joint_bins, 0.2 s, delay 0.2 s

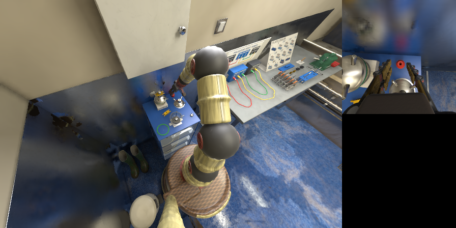R joints 22 11 41 89 44 18 -67, 660 -184 81, 46 5 -89, 10 -99 0, 48. Torso joints 258. Camera 40 157 855, 47 -24 -85, -45 -89 0

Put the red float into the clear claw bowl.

128 128 128 128 128 128 128 92 128
